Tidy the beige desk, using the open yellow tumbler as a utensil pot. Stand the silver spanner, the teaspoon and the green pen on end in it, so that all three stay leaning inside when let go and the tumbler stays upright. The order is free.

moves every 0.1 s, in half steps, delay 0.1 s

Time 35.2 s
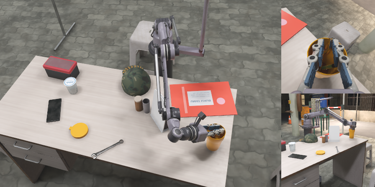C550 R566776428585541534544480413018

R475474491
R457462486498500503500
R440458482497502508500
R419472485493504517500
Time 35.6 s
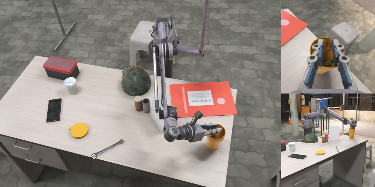C550 R561771426584542533545480413018

R406490493489504527504
R399504500485504533500
R402512502484504535507
R401516504486504536500
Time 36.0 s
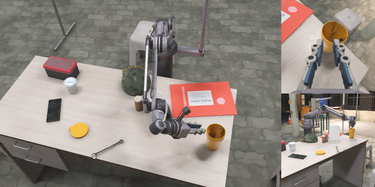C550 R539768425574562526546482413025

R401518504487504534503
R403520505485504533500
R401520504484506535500
R400520506486506536500
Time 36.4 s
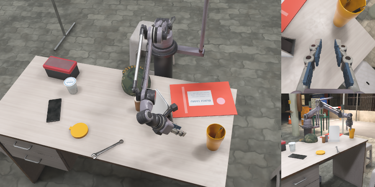C550 R521771426559579518547485413029

R402522507486504536500
R402522507487502537500
R405522506488502536500
R402522507486504536500
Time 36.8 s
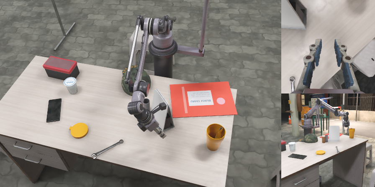C550 R500776428537593508548489413029

R401524508486504536500
R399524507486502536500
R402526507486502536500
R403526508487504537500
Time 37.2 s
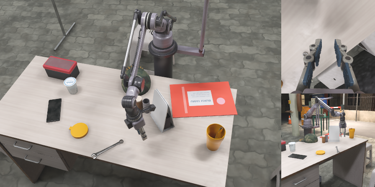C550 R478781431511599498548493413029

R406528507488504536500
R411532508487502534500
R420538509488502533500
R438546507489502527500
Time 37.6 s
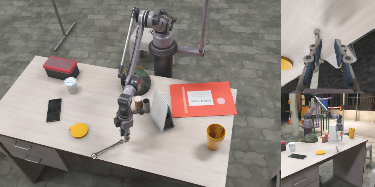C550 R458787433485598489548498412029

R458550506492500519500
R476548503496500509500
R489538502499500504500
R497522501
